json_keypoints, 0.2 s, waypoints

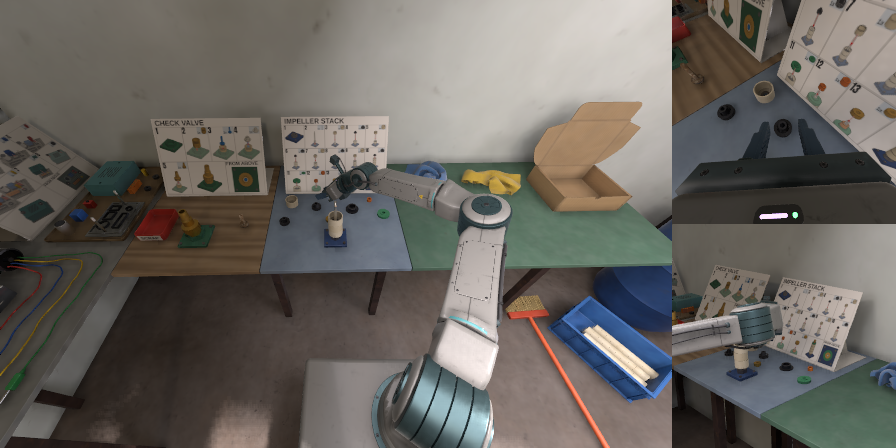R 739 206 890, 42 61 -67, 83 -56 1, 40. Camera 3 151 1525, 67 1 -74, 1 -100 0
{"arm": {"points": [688.7, 132.7, 970.6, 714.1, 222.9, 889.9, 763.8, 189.3, 890.3]}}

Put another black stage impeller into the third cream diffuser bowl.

{"arm": {"points": [691.9, 135.3, 949.7, 715.3, 226.9, 870.0, 765.9, 194.7, 870.4]}}
